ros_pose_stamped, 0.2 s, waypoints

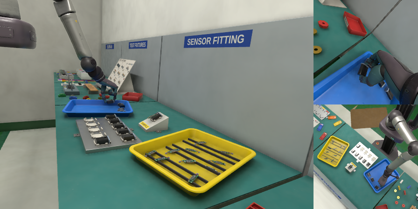R 490 293 843, 7 1 -100, 98 20 7, 23, tips 15 20 124, 15 71 126, 6 44 64, -10 41 57, -22 41 52. Base. Camera 208 -797 1096, 46 86 -23, 89 -46 7
pose: {position: {x: 0.4896, y: 0.2934, z: 0.8425}, orientation: {x: 0.632, y: 0.775, z: 0.024, w: 0.023}}
gripper: {position: 0.0226}
thumb: {thumb_x: 0.0151, thumb_y: 0.0199, thumb_z: 0.1243}
index: {index_x: 0.0152, index_y: 0.0711, index_z: 0.1255}
middle: {middle_x: 0.0065, middle_y: 0.0440, middle_z: 0.0642}
ring: {ring_x: -0.0097, ring_y: 0.0406, ring_z: 0.0573}
little: {little_x: -0.0216, little_y: 0.0406, little_z: 0.0517}
base: {forward: 0.0000, left: 0.0000, turn_left: 0.000}

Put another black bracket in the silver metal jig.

pose: {position: {x: 0.4740, y: 0.2493, z: 0.8783}, orientation: {x: 0.640, y: 0.768, z: 0.022, w: 0.019}}
gripper: {position: 0.0081}
thumb: {thumb_x: 0.0158, thumb_y: 0.0312, thumb_z: 0.1224}
index: {index_x: 0.0165, index_y: 0.0597, index_z: 0.1233}
middle: {middle_x: 0.0065, middle_y: 0.0450, middle_z: 0.0623}
ring: {ring_x: -0.0097, ring_y: 0.0416, ring_z: 0.0564}
little: {little_x: -0.0215, little_y: 0.0416, little_z: 0.0508}
